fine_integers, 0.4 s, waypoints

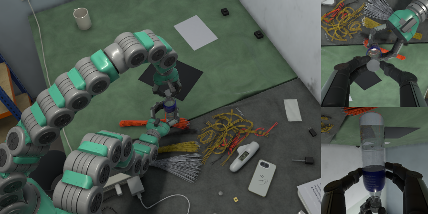R 732 70 902, 90 38 -19, -39 92 0, 46, tips 0 -33 145, 12 29 146, -12 30 146. L 740 71 1002, 0 0 -100, -89 46 0, 20, tips 0 18 144, 12 -17 145, -12 -20 146. Camera 233 -552 2180, 32 43 -85, 71 -70 -9
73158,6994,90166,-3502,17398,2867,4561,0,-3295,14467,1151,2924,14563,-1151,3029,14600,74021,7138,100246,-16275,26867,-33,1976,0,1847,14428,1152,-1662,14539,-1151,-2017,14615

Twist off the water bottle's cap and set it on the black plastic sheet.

73200,6968,90175,-3484,17375,2856,3063,0,-1270,13901,1151,1471,14242,-1151,1617,14265,73939,7198,100395,-26607,16632,-60,486,0,-795,13082,1152,172,13764,-1152,440,13568
